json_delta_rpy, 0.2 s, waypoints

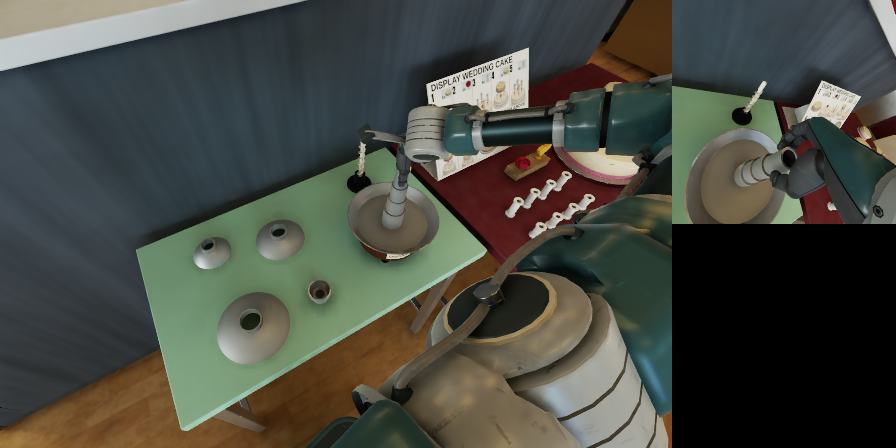R 404 -509 255, 0 0 -100, 64 -77 0, 30, tips 16 24 124, 23 70 125, 6 70 125, -10 43 56, -22 42 51. Base. Head -41 54. Camera 107 -54 784, 44 -38 -81, -65 -76 0

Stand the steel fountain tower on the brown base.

{"arm": {"position": {"x": 0.1, "y": 0.4, "z": -0.5}, "rotation": {"roll": 0.1, "pitch": 0.0, "yaw": 0.1}, "grip": 0.48, "thumb": {"thumb_x": 0.0, "thumb_y": -8.7, "thumb_z": 0.0}, "index": {"index_x": 0.0, "index_y": 7.1, "index_z": 0.0}, "middle": {"middle_x": 0.0, "middle_y": 7.5, "middle_z": 0.0}, "ring": {"ring_x": 0.0, "ring_y": -1.5, "ring_z": 4.0}, "little": {"little_x": 0.5, "little_y": -1.5, "little_z": 3.0}}, "base": {"forward": 0.0, "left": -0.4, "turn_left": 0.0}}
